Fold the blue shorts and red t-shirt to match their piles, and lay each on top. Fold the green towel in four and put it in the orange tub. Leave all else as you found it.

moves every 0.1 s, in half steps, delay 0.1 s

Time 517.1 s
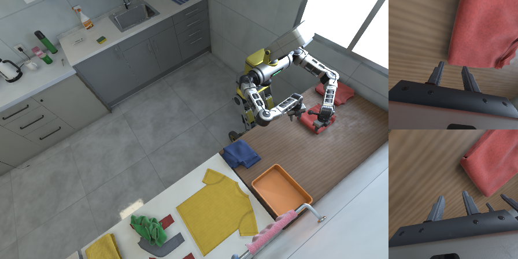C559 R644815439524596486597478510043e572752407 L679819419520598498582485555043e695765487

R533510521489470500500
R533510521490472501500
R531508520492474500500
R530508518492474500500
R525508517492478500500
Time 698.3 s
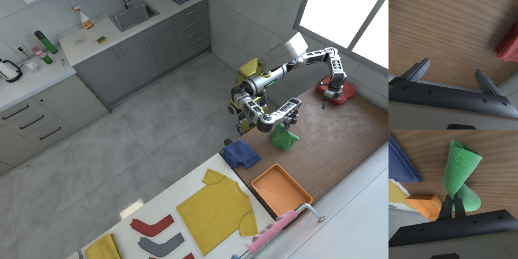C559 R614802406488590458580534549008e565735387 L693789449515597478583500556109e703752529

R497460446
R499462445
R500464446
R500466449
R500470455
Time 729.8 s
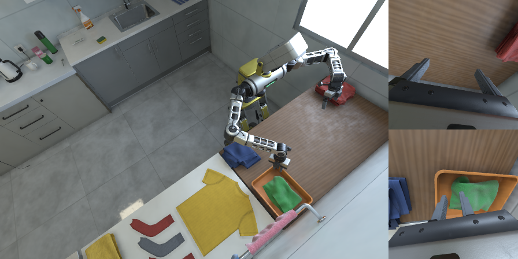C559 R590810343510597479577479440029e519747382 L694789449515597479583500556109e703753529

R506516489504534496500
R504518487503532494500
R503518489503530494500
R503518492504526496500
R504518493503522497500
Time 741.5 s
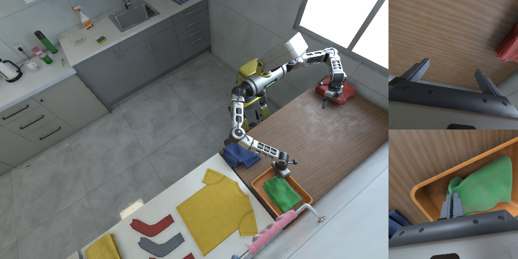C559 R593822336509597479541477412004e527754381 L693789449515597478583500556109e703753529

R501478499489498494500
R501480499489498494500
R501482499490496496500
R500486497492498497500
hold
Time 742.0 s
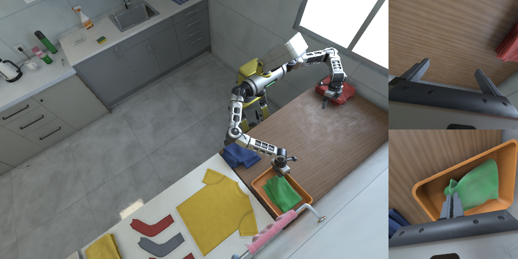C559 R593817335514595471541467415004e522752382 L693789449515597479583500556109e703753529

hold
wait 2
R500504506
R499508510
R497510511499500499500
R497510511
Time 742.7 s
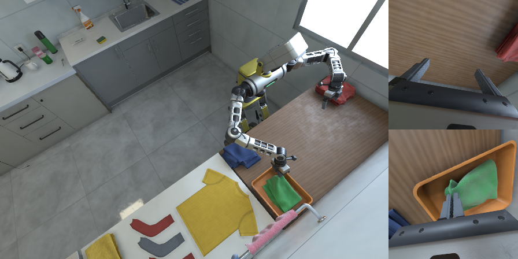C559 R593817336514594470541467415004e521752382 L694789449515597479583500556109e703753529

R499512510
R499514510
R499516507500498500500
R499516507500496500500
R500518506503496500500
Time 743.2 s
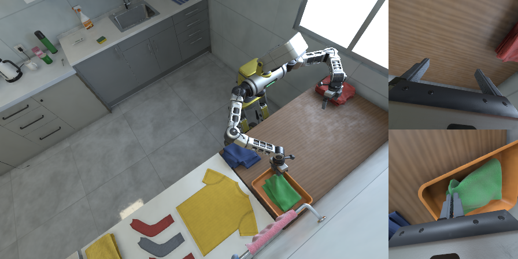C559 R593821339515594469541466416004e519753382 L694789449515597479583500556109e703753529

R500520506504496501500
R499522504504496501500
R499522504503494503500
R499520504503494503500
R500518506503496503500
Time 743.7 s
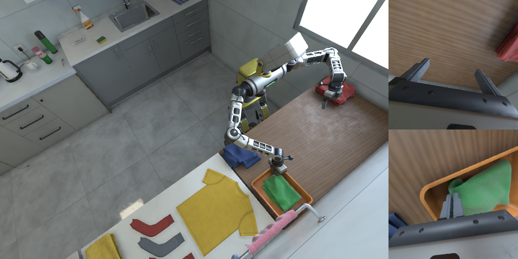C559 R593826340515595473545469416004e520755382 L693789449515597479583500556109e703753529

R500516503504496501500
R500512503504496501524
hold
hold
R500500500
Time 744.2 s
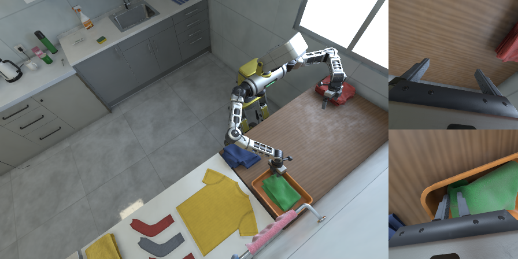C559 R592830341514596476548473417020e521757382 L693789449515597479583500556109e703753529

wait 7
R500490500
R500480500
R499472501
R499468501
R499466501
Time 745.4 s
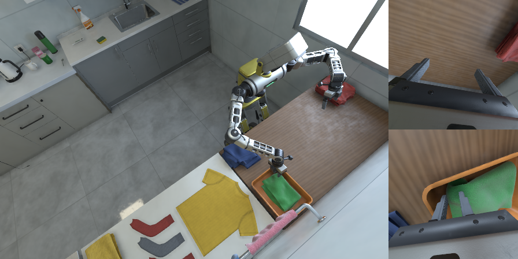C559 R592826341514596476548473417028e521755382 L694789449515597479583500556109e703753529

R499466501500500500503
R497464500500496500500
R492464500500492503508
R489464500500486503500
R486464500501482504507e487480501
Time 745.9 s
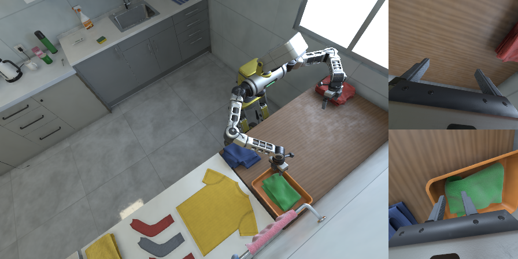C559 R591817341514596477551473418039e518752383 L694789449515597479583500556109e703753529

R484466499500480506500e487480504
R483468497500480506505e487484504
R486474497501482504500
R490480499501486504500
R494488500
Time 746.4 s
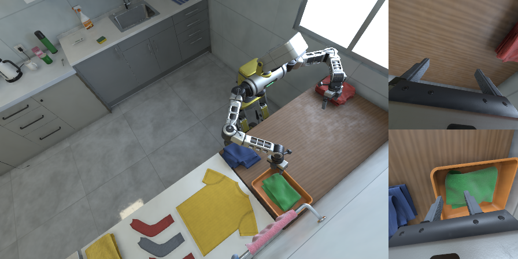C559 R587808341514597480566475429051e515747383 L693789449515597479583500556109e703753529

hold
hold
hold
R497510492503504500500
R492520483504508501500
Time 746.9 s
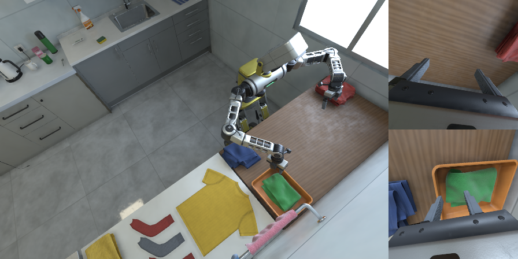C559 R587806341514597480568476431051e514747384 L694789449515597479583500556109e703753529

R487526476507512501500
R486528475508516503500
R486532475508516503500
R486534475508514503500
R489532477506510503500
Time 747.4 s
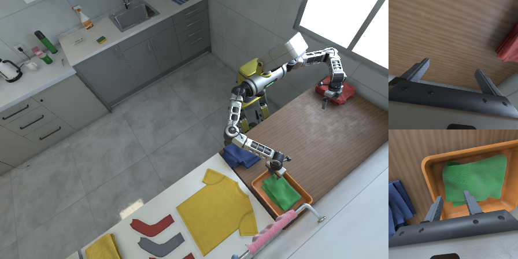C559 R583814335509599486559483421051e518750383 L694789449515597478583500556109e703753529

R493530484504506501500
R497530492
R499530496500502500500
R500530497
R499530499
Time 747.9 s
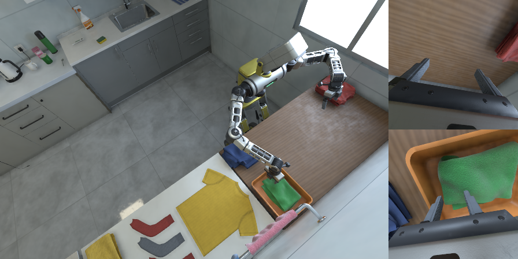C559 R582823331508599489555486418051e522753382 L693789449515597478583500556109e703753529

R499530499
R499530499
R499528499
R499524499
R499520499
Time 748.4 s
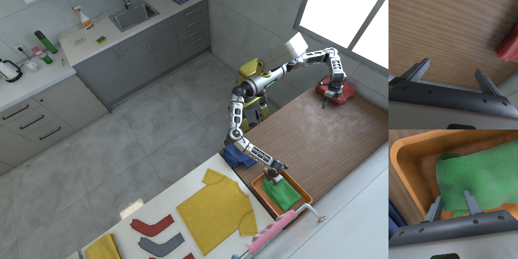C559 R581830331508599488555486418051e523757382 L694789449515597478583500556109e703753529

R500516500
R500510500
hold
hold
R500508500500500500500
R500510500494500497500
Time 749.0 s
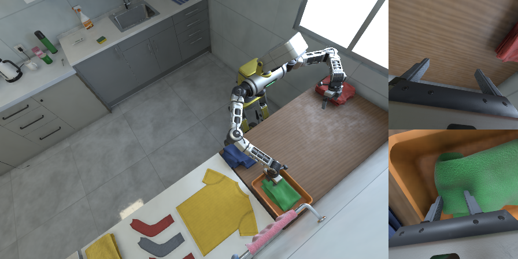C559 R581832331508599488555485418050e524758382 L693789449515597478583500556109e703753529

R499510501492500494500
R499510501492500494500
R499510501493500496500
hold
R499510501500500500490
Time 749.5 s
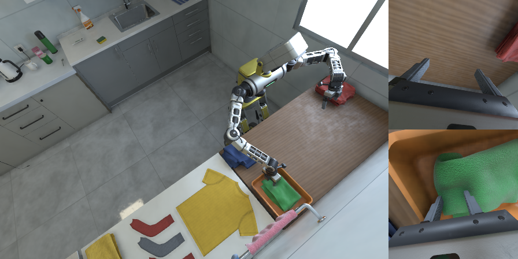C559 R582833331513597480554476419050e519758383 L693789449515597478583500556109e703753529

R501510499501500501490
R500510497501500501490
R501508499501500501495
R501508499501500501490
R500508497
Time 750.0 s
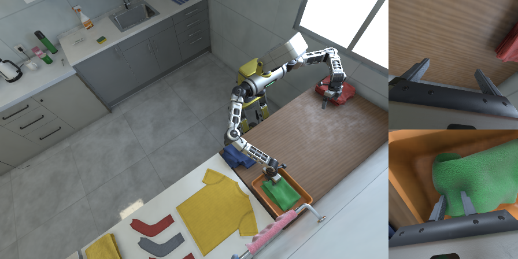C559 R582833330513597479554475420029e520758383 L693789449515597478583500556109e703753529

R500508497503500500494
R500508497
R501508499501500501493
R501508496
R500508497501500501493
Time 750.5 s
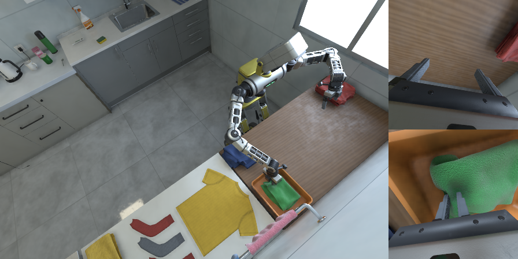C559 R583833329514597479554475420017e521758382 L693789449515597478583500556109e703753529

R501508499
R501508499501500501493
R501508496501500501493
R501508496501500501495
R501508496501500501495
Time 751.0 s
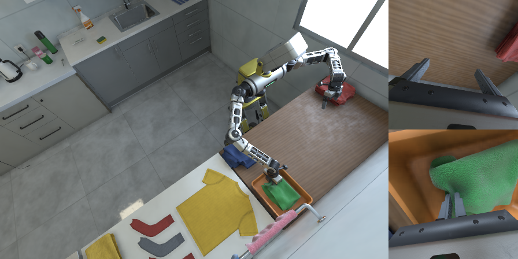C559 R583832328514597480554476419008e522759382 L693789449515597478583500556109e703753529

R501506496
hold
hold
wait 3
R500494500
R501480499
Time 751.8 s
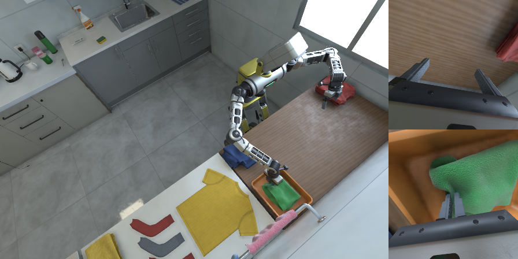C559 R584832327513597480554476419008e523759382 L693789449515597478583500556109e703753529

R501466496
R503456494
R503450494
R504450496
R506446494
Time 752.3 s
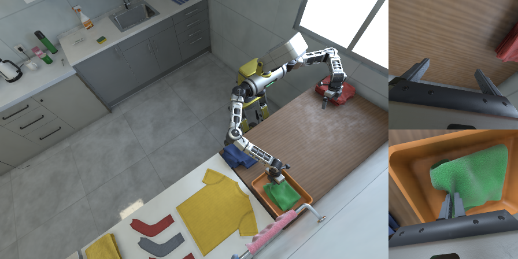C559 R584823326513597480554477419008e522755382 L694789449515597479583500556109e703753529

R504444493
R503444494
R504446496
R504446496499500499500
R506444494497500497500
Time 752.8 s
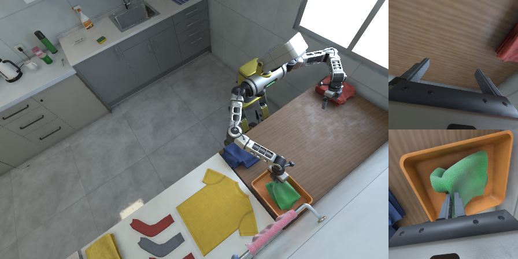C559 R585808325513597480554477419008e522750382 L693789449515597479583500556109e703753529

R504442493496500496500
R504440493494500497500
R507438493493500496500
R508438494492500494500
R507438496492500494500
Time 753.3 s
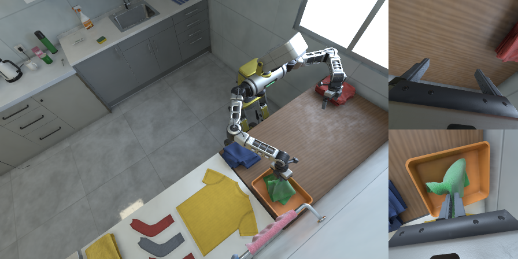C559 R587792323516596476554472420008e522744382 L693789449515597479583500556109e703753529

R507438496492500494500
R507440496492500494500
R506440497493500496500
R506440503493500496500e499472504
R507440507494500494500
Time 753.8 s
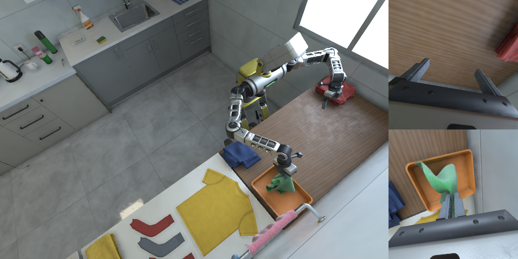C559 R588778322520593470552464423008e521739383 L694789449515597479583500556109e703753529

R508436511494500494500
R511434514493500496500
R511436520493500496500
R513438524493500496500
R514446525
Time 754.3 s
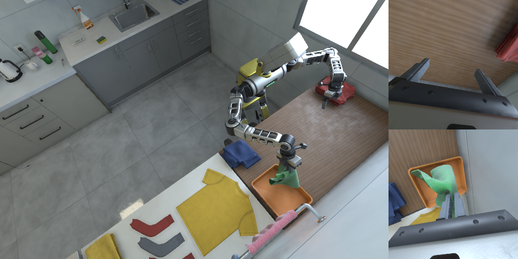C559 R591760325524591465551458425008e521732384 L694789449515597479583500556109e703753529

R517454528497500497500
R517466531497500497500
R517478534497500497500
R521488538
R528496545500500500500
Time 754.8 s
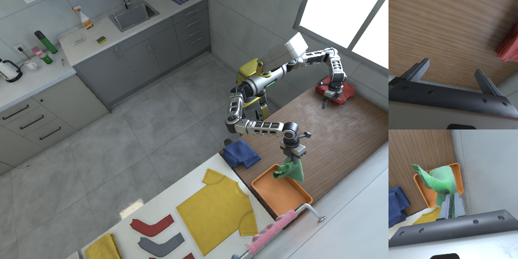C559 R595748334526589462550454427008e522728385 L693789449515597479583500556109e703753529

R537498557501500501500
R542500565504500501500
R550500572504500501500
R554500579504500501500e538478501
R557498582503500503500e544474504
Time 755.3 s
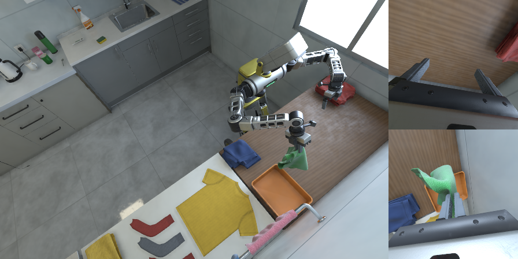C559 R605747350525590463550456426008e526725385 L693789449515597479583500556109e703753529

R557500582504500504500e548476506
R555500581506500503500
R552500578506500503500
R548500571504500501500
R542500562504500501500
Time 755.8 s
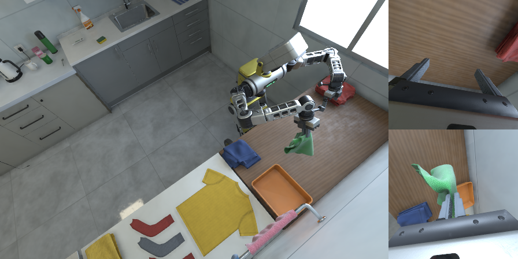C559 R620747372522592467551460424008e539719387 L693789449515597479583500556109e703753529

R534500551504500501500
R525500537
R514500520
R504498507
hold
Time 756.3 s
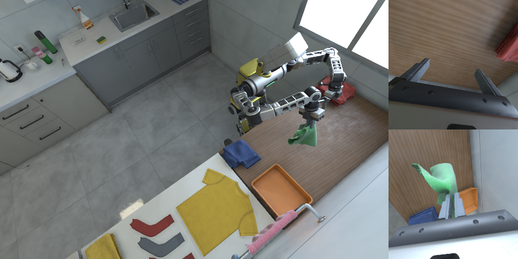C559 R628747383521593469552462423008e549717389 L694789449515597479583500556109e703753529

R500500500501500501500
hold
hold
hold
hold
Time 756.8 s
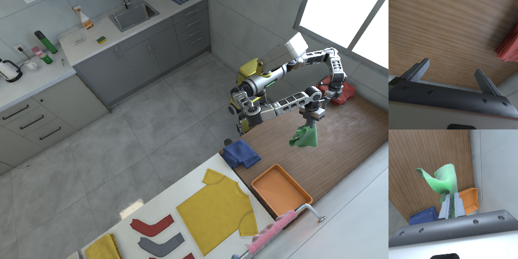C559 R629747384521593469552463423008e549717389 L694789449515597479583500556109e703753529

hold
hold
hold
hold
hold
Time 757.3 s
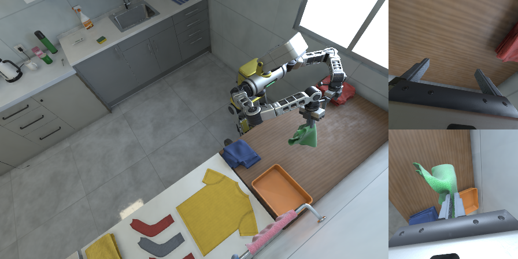C559 R629747384521593469552463423008e549717389 L694789449515597479583500556109e703753529

hold
hold
hold
hold
hold
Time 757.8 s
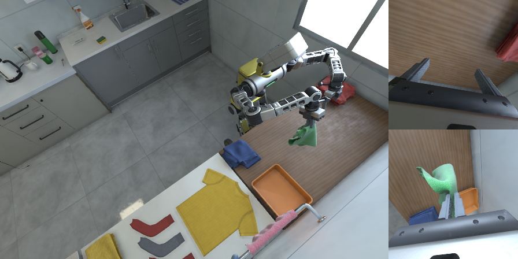C559 R629747384521593469552463423008e549717389 L694789449515597479583500556109e703753529

hold
hold
hold
hold
hold
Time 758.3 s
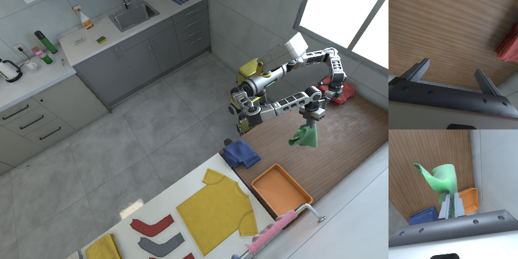C559 R629747384521593469552463423008e549717389 L694789449515597479583500556109e703753529

hold
hold
hold
hold
hold
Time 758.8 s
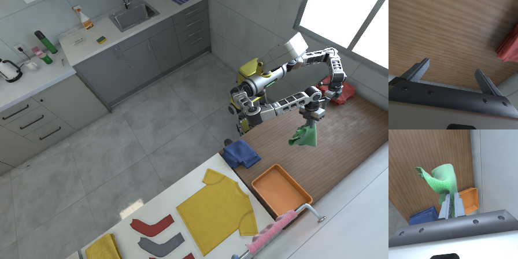C559 R629747384521593469552463423008e549717389 L693789449515597479583500556109e703753529

hold
hold
hold
hold
hold
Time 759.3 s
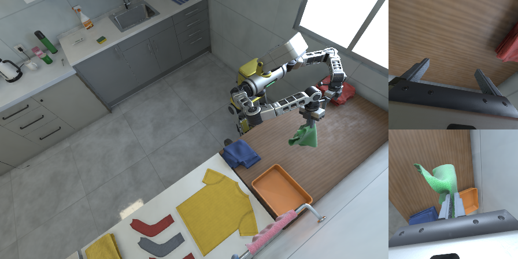C559 R629747384521593469552463423008e549717389 L693789449515597479583500556109e703753529

hold
hold
hold
hold
hold
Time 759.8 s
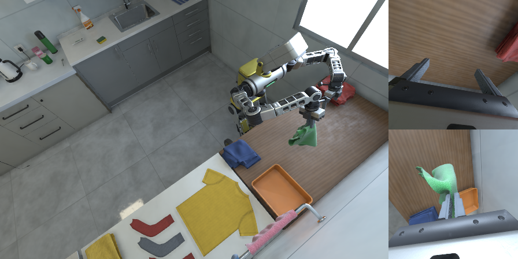C559 R629747384521593469552463423008e549717389 L694789449515597479583500556109e703753529

hold
hold
hold
hold
hold
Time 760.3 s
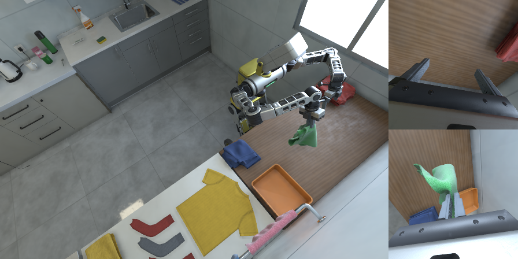C559 R629747384521593469552463423008e549717389 L694789449515597479583500556109e703753529

hold
hold
hold
hold
hold
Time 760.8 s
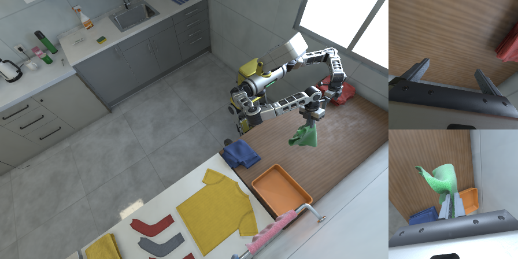C559 R629747384521593469552463423008e549717389 L694789449515597479583500556109e703753529

hold
hold
hold
hold
hold
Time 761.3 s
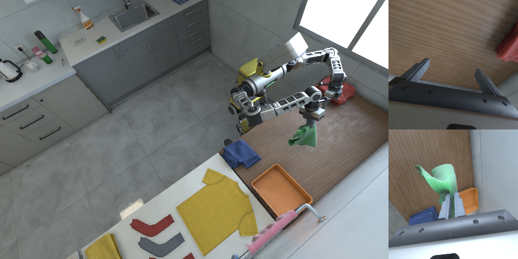C559 R629747384521593469552463423008e549717389 L694789449515597479583500556109e703753529

hold
hold
hold
hold
hold
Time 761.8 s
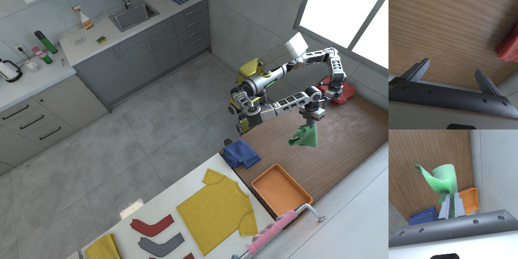C559 R629747384521593469552463423008e549717389 L694789449515597479583500556109e703753529

hold
hold
hold
hold
hold
R501500499 L489498492494506500500
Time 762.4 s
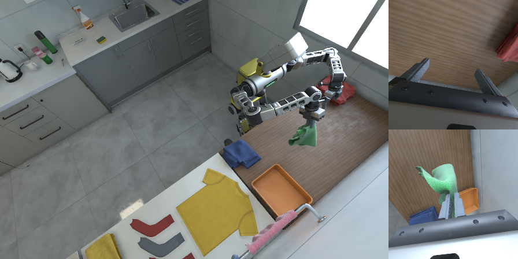C559 R629747384521593469552463423008e549717389 L694789449515597479583500556109e703753529

R503500494 L479498482490512499495
R504500493 L472496477487514499500
R506500492 L467496473484518499493
R506500492 L465494470482520499500
R506500492 L460494466480522497496e500498494
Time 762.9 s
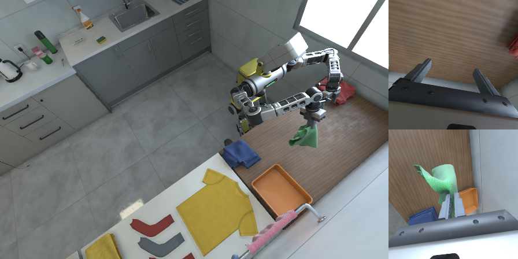C559 R629747382521593469552463423008e550717389 L688788444513594468589504546100e703753528

R507500490 L456494465480524497500
R507500490 L453492465479526499495
R507498490 L453492462477526497500
R507498490 L452492460476526496496
R507500487 L449492460476526496500
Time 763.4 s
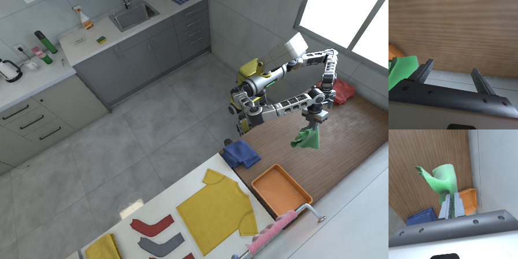C559 R631747380521593469552463423008e551717389 L677787436506587451596508527091e704754526

R507500487 L449492463476526499495
R508500489 L449492463476528499500
R507500490 L452490463477526497496
R507500490 L453490465477524497500
R506500492 L453492468479524499496
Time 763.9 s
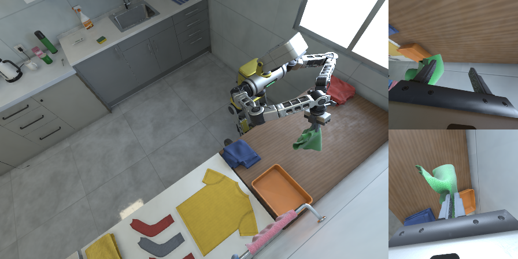C559 R633747377521593469552463423008e553718389 L662784424493572431600508498078e704758522

R506500492 L456494470480522497500e501508484
R506498492 L460494472483520497500
R506500492 L465492476484518499500
R504500493 L469494480484516499496
R504500496 L475494483487514499500
